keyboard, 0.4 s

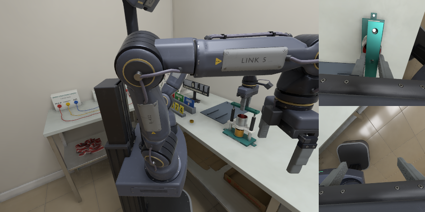R 273 274 289, 0 100 0, -6 0 -100, 110. L 440 389 730, 0 100 0, -86 0 -50, 26. Base. Camera 588, -3 43 90, 100 6 0

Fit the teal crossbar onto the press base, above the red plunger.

L> f6 x6
